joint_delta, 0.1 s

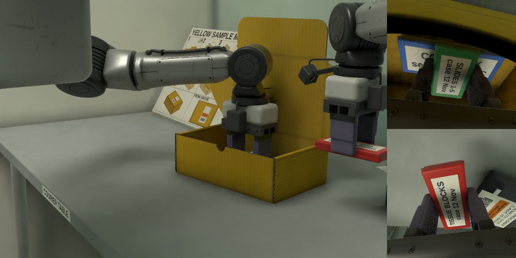R joints 81 26 -96 92 81 -80 -33, 537 -88 121, 0 0 -100, 98 17 0, 44. L joints 50 29 -62 91 55 -95 62, 533 150 44, 0 0 -100, 17 -99 0, 49. Torso joints 356. Base. Camera -137 -636 336, 55 80 -23, 82 -57 0

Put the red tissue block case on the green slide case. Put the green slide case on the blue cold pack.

R500500500500500500500490 L494498498492494510496490 B500500500
